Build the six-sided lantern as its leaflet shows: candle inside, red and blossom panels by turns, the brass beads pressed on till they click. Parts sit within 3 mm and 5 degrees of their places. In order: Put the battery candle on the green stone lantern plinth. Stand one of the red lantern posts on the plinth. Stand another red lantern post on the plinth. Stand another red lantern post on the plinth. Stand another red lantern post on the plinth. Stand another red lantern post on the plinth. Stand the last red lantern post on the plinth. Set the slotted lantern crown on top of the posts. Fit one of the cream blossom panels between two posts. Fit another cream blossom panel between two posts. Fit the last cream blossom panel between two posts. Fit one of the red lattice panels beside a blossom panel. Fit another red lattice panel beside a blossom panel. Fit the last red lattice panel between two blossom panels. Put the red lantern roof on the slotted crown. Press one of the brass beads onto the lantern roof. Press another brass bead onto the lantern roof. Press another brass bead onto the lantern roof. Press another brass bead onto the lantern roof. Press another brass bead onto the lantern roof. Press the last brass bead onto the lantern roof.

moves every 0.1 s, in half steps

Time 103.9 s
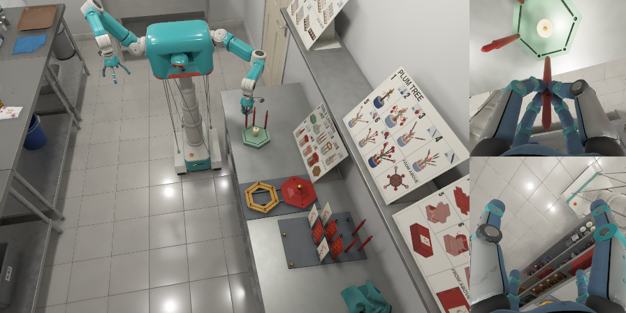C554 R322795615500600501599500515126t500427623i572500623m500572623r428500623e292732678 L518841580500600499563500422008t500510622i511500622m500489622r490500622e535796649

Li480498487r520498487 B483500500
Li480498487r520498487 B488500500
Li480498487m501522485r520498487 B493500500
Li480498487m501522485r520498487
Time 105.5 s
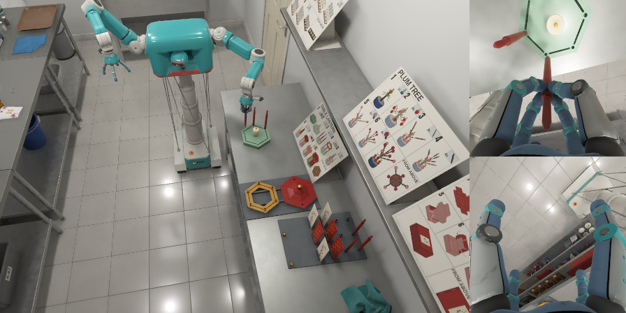C554 R322795619500600501599500515126t500427623i572500623m500572623r428500623e291732684 L517843585499600500563500422008t500510622i511500622m500489622r490500622e534797655

L493546508501500502500i480497487m501522485r520497487
L495548506501500502500i480497487m501522485r520497487
L496540505i480497487m501522485r520497487
L498528504i480497487m501522485r520497487
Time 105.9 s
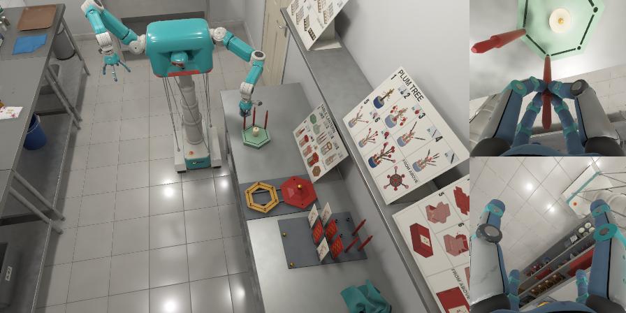C554 R322795619500600501599500515126t500427623i572500623m500572623r428500623e291732684 L515854586499600501563502422008t500510622i511500622m500489622r490500622e534801655

L500514503i480497487m501522485r520497487
Li480497487m501522485r520497487
Li480497487m501522485r520497487
Li480497487m501522485r520497487
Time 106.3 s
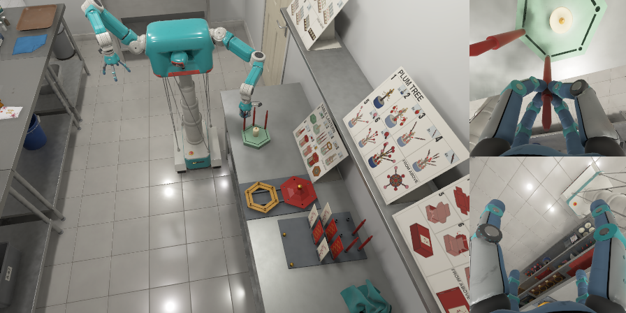C554 R322795619500600501599500515126t500427623i572500623m500572623r428500623e291732684 L515855586499600501563502422008t500510622i511500622m500489622r490500622e534802656

Li480497487m501522485r520497487
L500496500i480497487m501522485r520497487
Li480497488m501522485r520497487
L500496503i480497488m501522485r520497487
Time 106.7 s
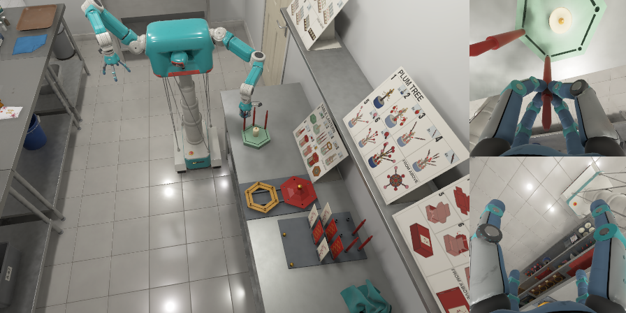C554 R322795619500600501599500515126t500427623i572500623m500572623r428500623e291732684 L515855586499600501563502422008t500510622i511500622m500489622r490500622e534802656

Li480497488m501522485r520497487
Li480497487m501522485r520497487
Li480497487m501522485r520497487
Li480497488m501522485r520497488
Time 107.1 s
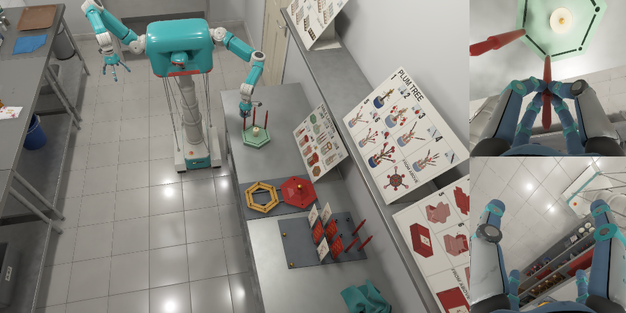C554 R322795619500600501599500515126t500427623i572500623m500572623r428500623e291732684 L515855586499600501563502422008t500510622i511500622m500489622r490500622e534802656

L498498501i480497488m501522485r520497488
L498500501i480497488m501522485r520496488
L498502501i480496488m501522485r520496488
L498504501i480496488m501522485r520496488
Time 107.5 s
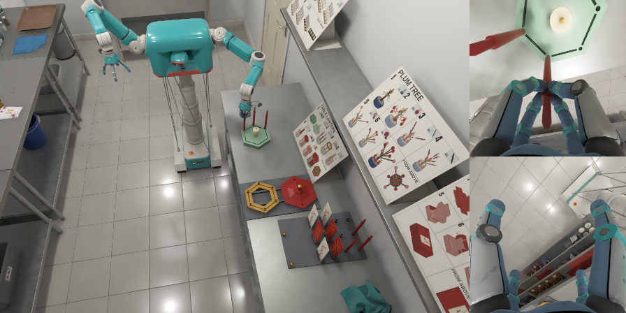C554 R322795619500600501599500515126t500427623i572500623m500572623r428500623e291732684 L515856586499600501563502422008t500510622i511500622m500489622r490500623e534803656

L500506500i480496488m501523485r520496488
L500506500i480496488m501523485r520496488
L498508501i480496488m501523485r520496488
L501508502i480496488m501523485r520496488
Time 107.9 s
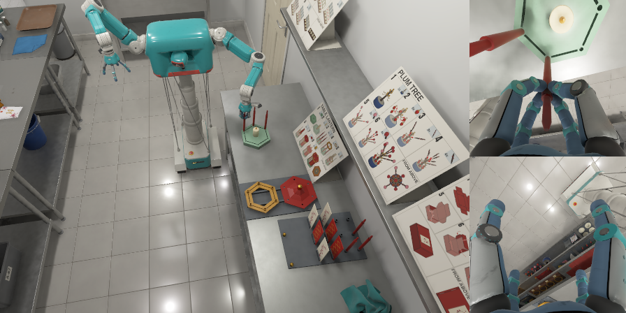C554 R322795619500600501599500515126t500427623i572500623m500572623r428500623e291732684 L515858586499600501563502422008t500510622i511500622m500489622r490500623e534804656

L501508502500500503500i480496488m501523485r520496488
L501508502i480496487m501523484r520496487
L498508501i480496487m501523484r520496487
L498508501i480496487m501523484r520496487
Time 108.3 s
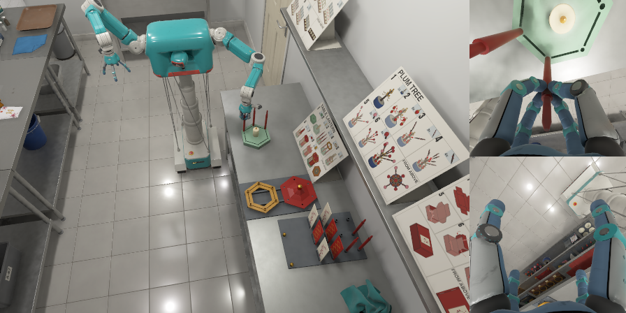C554 R322795619500600501599500515126t500427623i572500623m500572623r428500623e291732684 L515860586497600501563502422008t500510622i511500622m500489622r490500623e534805656

L500506500i480496488m501523485r520496488
Li480496488m501523485r520496488
L500500503i480496488m501523485r520496488
Li480496488m501523485r520496488
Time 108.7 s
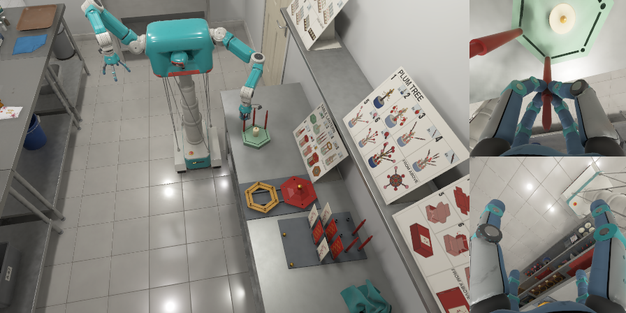C554 R322795619500600501599500515126t500427623i572500623m500572623r428500623e291732684 L515861586497600501563502422008t500510622i511500622m500489622r490500623e534805656

Lt500485490i481498488m501522485r519498488
Lt500492496i490498495m501511494r510498495
L500500500500498500500t500501500i500500501m500500501r500500501
L500498500500496500500t500502500i502500500m500498500r498500500
Lt500503500i503500500m500497500r497500500
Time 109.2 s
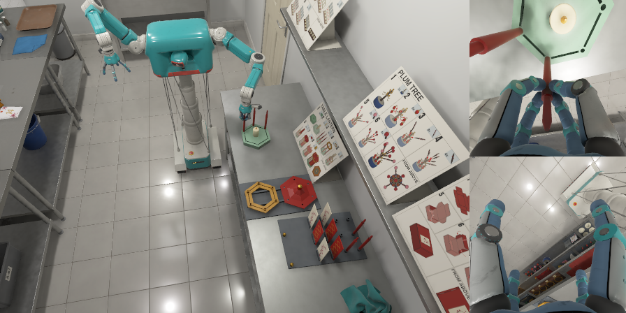C554 R322795619500600501599500515126t500427623i572500623m500572623r428500623e291732684 L515861586497600501564502423011t500512622i513500623m500487623r488500624e534805656

L500480503t500503500i503500499m500497499r497500499
L500450503t500506501i506500500m500494500r493500500
L505424506500504500500
L512412516500506500500t500504501
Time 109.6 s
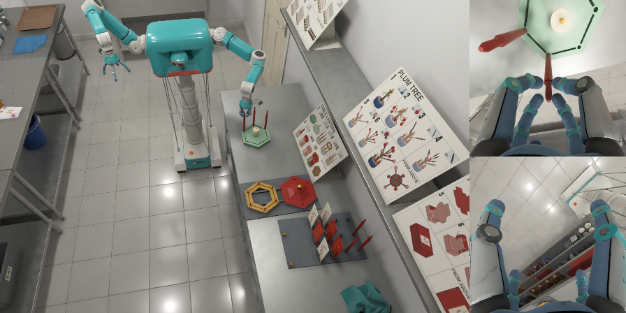C554 R322795619500600501599500515126t500427623i572500623m500572623r428500623e291732684 L516849587497600501563502422022t500518623i518500623m500482622r482500623e535801656

L528426537499510498500t500502500
L549452561499516498500t500502500
L564478577500520500500
L568492579500520500500
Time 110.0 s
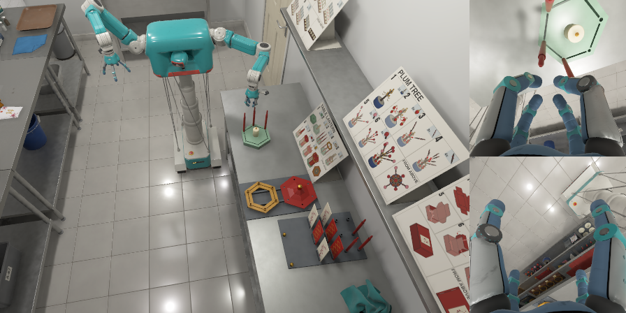C554 R322795619500600501599500515126t500427623i572500623m500572623r428500623e291732684 L527840600498600500553501415026t500520623i519500623m500481623r481500623e544794668

L568498579500518500500
L565496579500518500500
L568496579499520498500
L568498579499520498500
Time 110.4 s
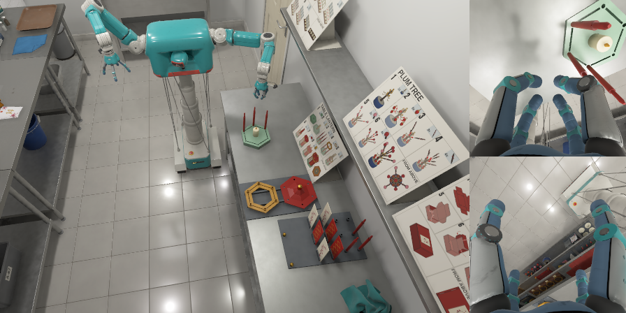C554 R322795619500600501599500515126t500427623i572500623m500572623r428500623e291732684 L542840618499600500540500408026t500520623i519500623m500481623r481500623e551789687

L565498579502518499500
L567498577502518499500
L567498577500518500500
L568498579500520500500
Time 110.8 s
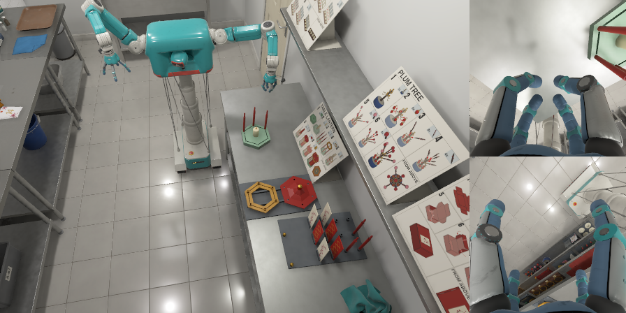C554 R322795619500600501599500515126t500427623i572500623m500572623r428500623e291732684 L557840635499600500527500404026t500520623i519500623m500481623r481500623e553780704

L568498579499520498500
L568498579499518498500
L568498579500518500500
L565498579500520500500
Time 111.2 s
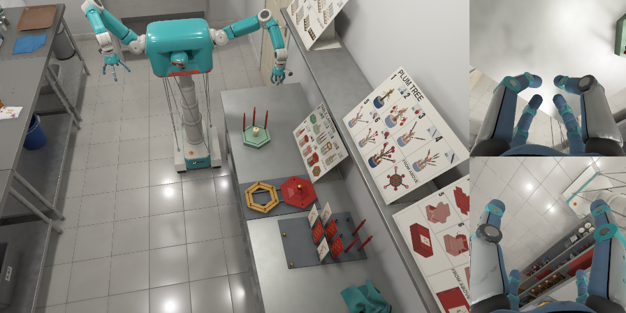C554 R322795619500600501599500515126t500427623i572500623m500572623r428500623e291732684 L572840652500600500513500401026t500520623i519500623m500481623r481500623e549768717

L564498574499520498500
L562498571500518497500
L551498559502514499500
L537498545500510500500
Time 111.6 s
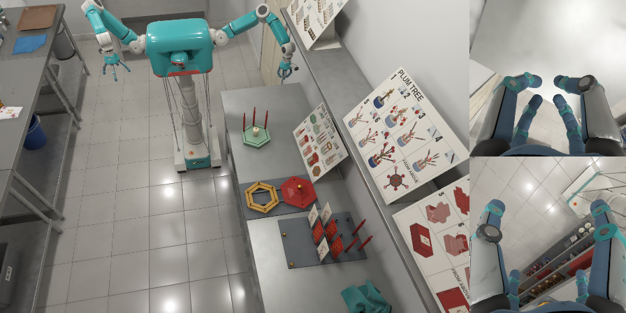C554 R322795620500600501599500515126t500427623i572500623m500572623r428500623e291732684 L583840666500600500502500400026t500520623i519500623m500481623r481500623e545761722

L523498527500508500500
L510498513
hold
hold
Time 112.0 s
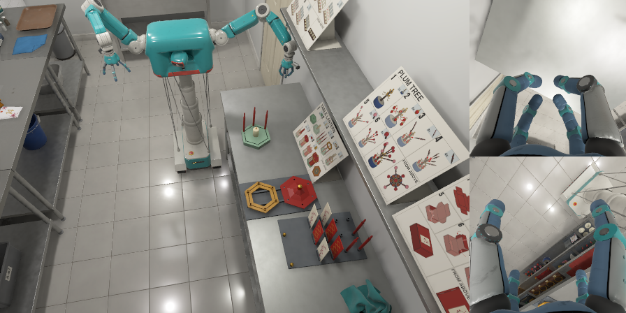C554 R322795619500600501599500515126t500427623i572500623m500572623r428500623e291732684 L586840669500600500498500400026t500520623i519500623m500481623r481500623e545760722

hold
hold
hold
L499500498
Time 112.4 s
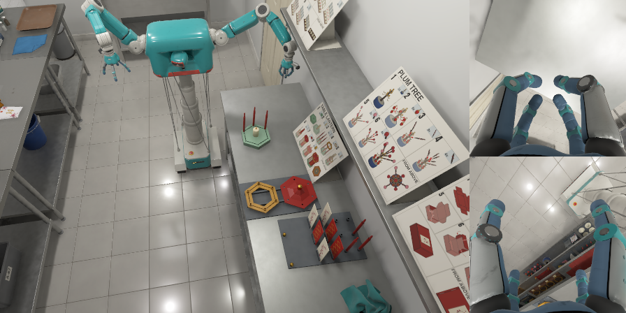C554 R322795619500600501599500515126t500427623i572500623m500572623r428500623e291732684 L586840669500600500498500400026t500520623i519500623m500481623r481500623e545760722

hold
hold
hold
B501500500
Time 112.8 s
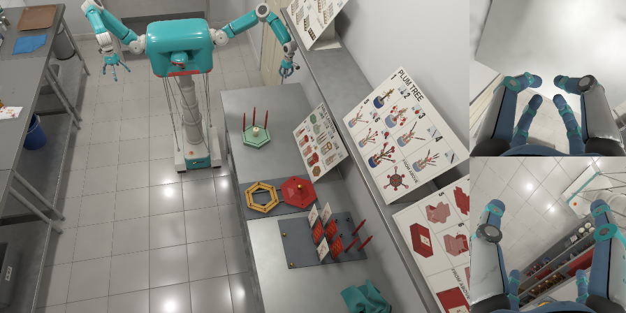C554 R322795619500600501599500515126t500427623i572500623m500572623r428500623e291732684 L586840669500600500498500400026t500520623i519500623m500481623r481500623e545760722

B504500500
B509500500
B513500500
B517500500
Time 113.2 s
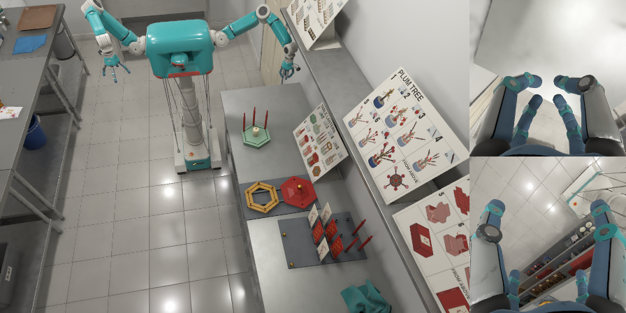C554 R322795615500600501599500515126t500427623i572500623m500572623r428500623e292732680 L587840664500600500498500400026t500520623i519500623m500481623r481500623e545760719

B522500500
B526500501
B530500501
B535500501
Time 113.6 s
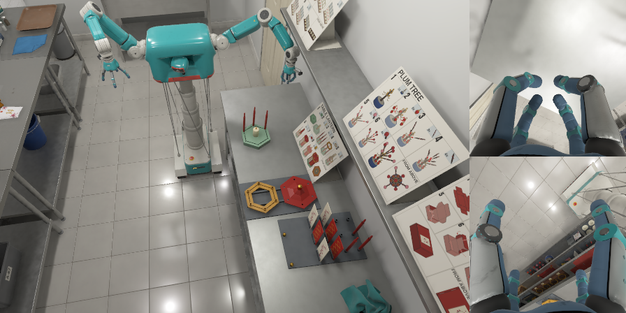C554 R324795603500600500599500515126t500427623i572500623m500572623r428500623e293732669 L588840653500600500498500400026t500520623i519500623m500481623r481500623e547760707

B538500501
B542500502
B546500502
B549500502
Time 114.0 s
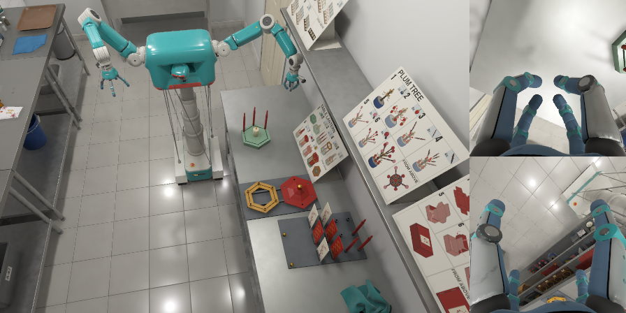C554 R327795584500600501599500515126t500427623i572500623m500572623r428500623e296732651 L591840633500600500498500400026t500520623i519500623m500481623r481500623e550760689

B553500503
B556501503
B558501503
B560501500
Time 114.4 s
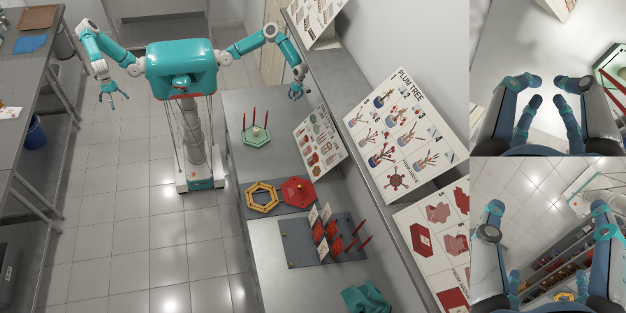C554 R332795558500600501599500516126t500427623i572500623m500572623r428500623e300732626 L596840610500600500499500400026t500520623i519500623m500481623r481500623e554760666

B563500499
B565500499
B568500499
B569500500
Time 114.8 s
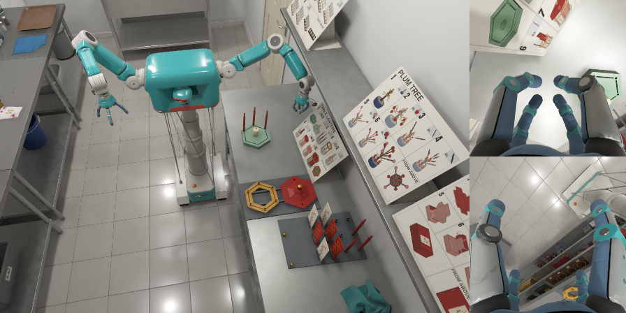C554 R337795529500600501599500516126t500427623i572500623m500572623r428500623e305732597 L600840581500600500499500400026t500520623i519500623m500481623r481500623e558760638

B570500500
B572500501
B573500501
B574501502
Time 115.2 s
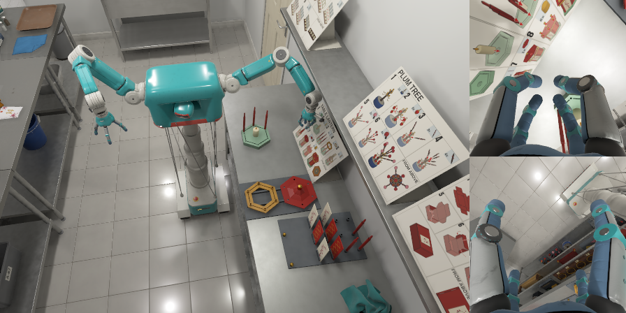C554 R342795497500600501599500516126t500427623i572500623m500572623r428500623e310732565 L606840550500600500499500400026t500520623i519500623m500481623r481500623e563760606

B574501502
B575501500
B574501499
B572500499
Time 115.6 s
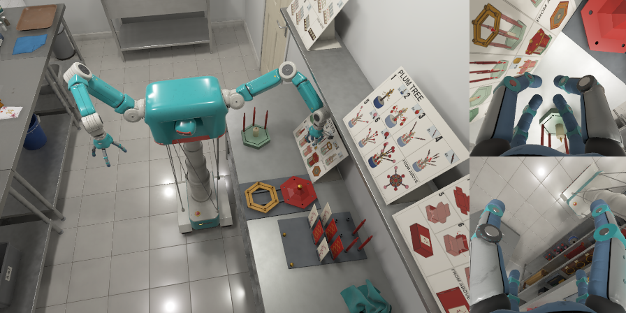C554 R348795464500600501599500517126t500427623i572500623m500572623r428500623e316732532 L611840518500600500500500400026t500520623i519500623m500481623r481500623e569760575

B573500499
B573500500
L500498500 B571500500
B569500500
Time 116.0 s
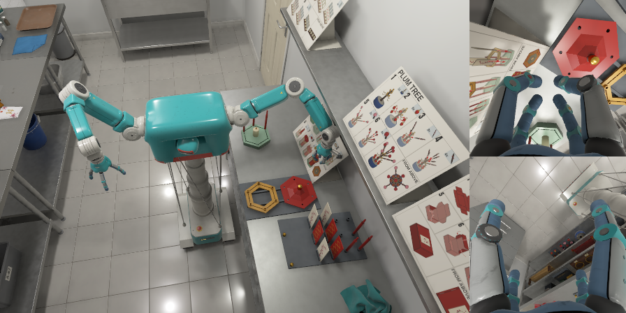C554 R354795432500600501599500517126t500427623i572500623m500572623r428500623e321732500 L617840487500600500500500400026t500520623i519500623m500481623r481500623e574760544

B568500501
B565500501
B565501502
B561501502
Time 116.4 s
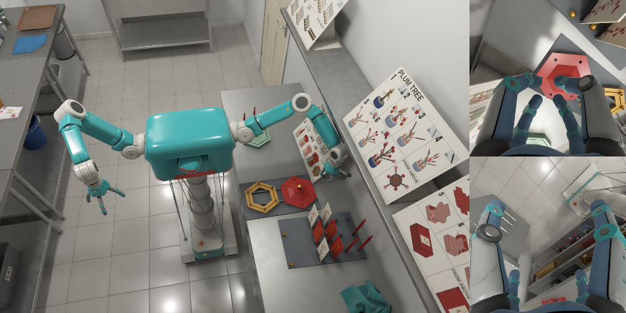C554 R358795407500600501598500517126t500427623i572500623m500572623r428500623e326732471 L621840463500600500500500400026t500520623i519500623m500481623r481500623e579760515

B559501500
B556501498
B553500498
B550500499
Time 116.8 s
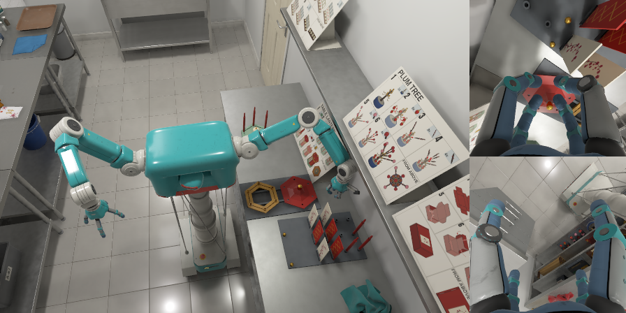C554 R363795380500600501598500518126t500427623i572500623m500572623r428500623e331732446 L626840436500600500501500400026t500520623i519500623m500481623r481500623e583760491

B547500499
B542500499
B539500499
B535500500
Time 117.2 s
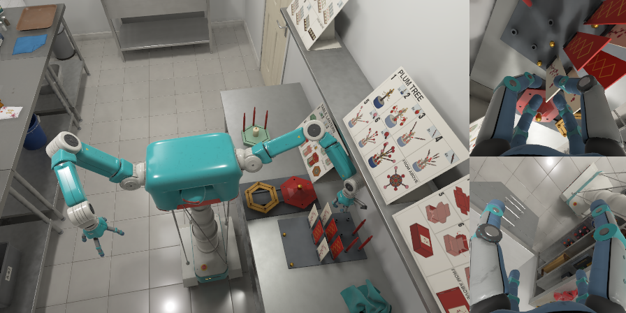C554 R367795361500600501598500518126t500427623i572500623m500572623r428500623e334732427 L630840418500600500501500400026t500520623i519500623m500481623r481500623e587760472

B531500500
B527500500
B523500500
B519500500
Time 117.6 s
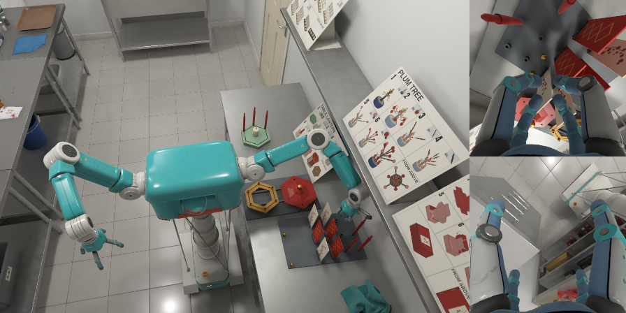C554 R369795350500600501598500518126t500427623i572500623m500572623r428500623e336732415 L632840407500600500501500400026t500520623i519500623m500481623r481500623e589760460

B514500500
B509500500
B505500500
hold
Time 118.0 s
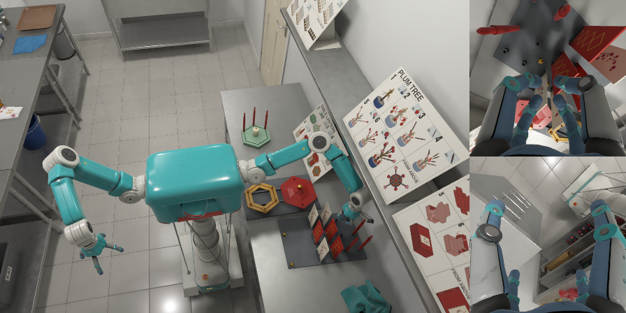C554 R369795347500600501598500518126t500427623i572500623m500572623r428500623e337732410 L632840403500600500501500400026t500520623i519500623m500481623r481500623e590760455

hold
hold
hold
L524498502
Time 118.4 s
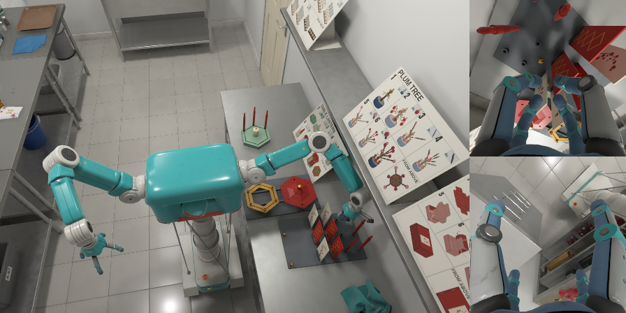C554 R369795347500600501598500518126t500427623i572500623m500572623r428500623e337732410 L633840403500600500501500400026t500520623i519500623m500481623r481500623e590760455

L550496507
L570498509
L580498509500502500500
L579496508
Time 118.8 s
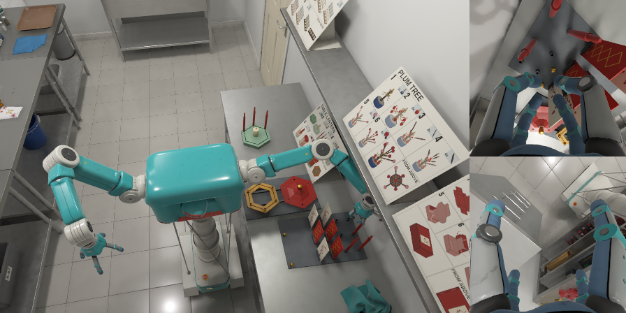C554 R369795347500600501598500518126t500427623i572500623m500572623r428500623e337732410 L649840405500600500500500400026t500520623i519500623m500481623r481500623e594768451

L572496508
L556498507
L540498507
L521496504
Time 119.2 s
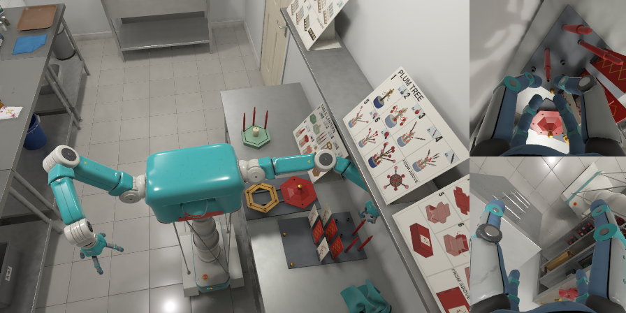C554 R370795347500600501598500518126t500427623i572500623m500572623r428500623e337732410 L660840407500600500500500400026t500520623i519500623m500481623r481500623e598779444

hold
hold
hold
L498526501
